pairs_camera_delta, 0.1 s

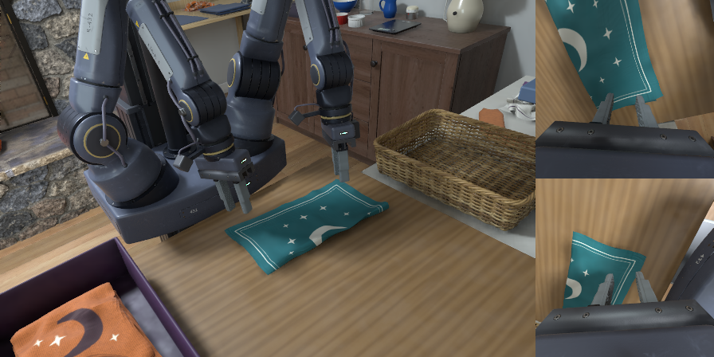R -62 56 813, 26 87 42, -79 -6 61, 36. L 165 -13 876, 16 92 36, -8 -35 93, 36. Base. Camera 558, -10 -83 -55

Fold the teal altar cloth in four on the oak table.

R: position x=+10 y=-6 z=+2 rotation rx=-0.3 ry=-8.8 rz=-2.2 grip=+2 | L: position x=-1 y=+6 z=-16 rotation rx=+4.3 ry=+6.7 rz=+3.1 grip=+1
